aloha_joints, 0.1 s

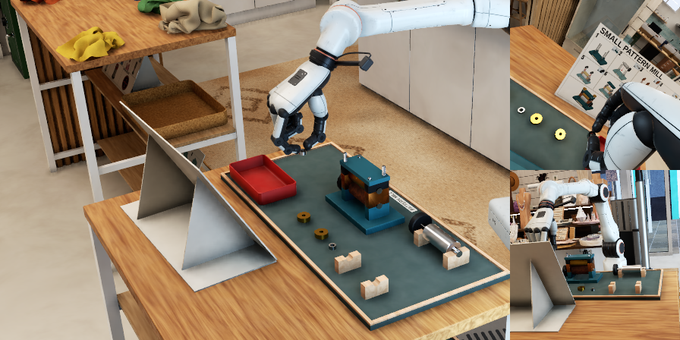R joints 0 11 79 -5 65 -39, 696 69 161, -2 1 -100, 95 30 -1, 0, tips 25 51 155, 26 80 157, 9 63 92, -14 60 82, -31 58 74. Torso joints 334. Camera 970 1722 994, -9 -88 -46, -99 14 -8
[-0.009, 0.194, 1.385, -0.079, 1.129, -0.673, 0.00, 0.025, 0.051, 0.155, 0.026, 0.080, 0.157, 0.009, 0.063, 0.092, -0.014, 0.060, 0.082, -0.031, 0.058, 0.074, 0.334]

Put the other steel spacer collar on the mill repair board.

[-0.007, 0.241, 1.440, -0.014, 0.992, -0.664, 0.00, 0.025, 0.054, 0.153, 0.027, 0.076, 0.155, 0.009, 0.063, 0.092, -0.015, 0.060, 0.081, -0.030, 0.058, 0.074, 0.334]
